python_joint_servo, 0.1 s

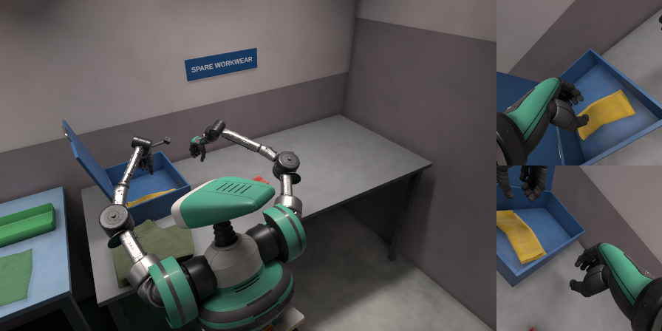R joints 131 43 -86 78 -93 68 -161, 706 -177 208, 13 4 -99, 94 31 13, 30, tips 15 24 125, 21 69 125, 4 69 125, -13 70 122, -27 72 109. L joints 131 14 -83 54 77 -78 35, 733 48 216, 4 -1 -100, -99 11 -4, 30, tips 15 -24 124, 21 -70 126, 4 -69 125, -13 -70 122, -28 -72 109. Torso joints 91. Base. Camera -527 317 1003, 71 -44 -55, -55 -83 -4
right.servo_j([2.286, 0.752, -1.504, 1.360, -1.618, 1.184, -2.803])
right.gripper.move(0.030)
right.move_thumb(0.015, 0.024, 0.125)
right.move_index(0.021, 0.069, 0.125)
right.move_middle(0.004, 0.069, 0.125)
right.move_ring(-0.013, 0.070, 0.122)
right.move_little(-0.027, 0.072, 0.109)
left.servo_j([2.278, 0.239, -1.448, 0.947, 1.343, -1.366, 0.614])
left.gripper.move(0.030)
left.move_thumb(0.015, -0.024, 0.124)
left.move_index(0.021, -0.070, 0.126)
left.move_middle(0.004, -0.069, 0.125)
left.move_ring(-0.013, -0.070, 0.122)
left.move_little(-0.028, -0.072, 0.109)
torso.move(0.091)
base.move(0.000, 0.000, 0.000)

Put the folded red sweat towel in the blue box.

right.servo_j([2.285, 0.756, -1.503, 1.361, -1.616, 1.183, -2.805])
right.gripper.move(0.029)
right.move_thumb(0.015, 0.024, 0.124)
right.move_index(0.021, 0.068, 0.125)
right.move_ring(-0.012, 0.070, 0.122)
left.servo_j([2.280, 0.238, -1.452, 0.954, 1.337, -1.367, 0.619])
left.move_index(0.021, -0.070, 0.125)
left.move_middle(0.004, -0.070, 0.125)
left.move_little(-0.027, -0.072, 0.109)
base.move(-0.003, -0.028, 0.000)
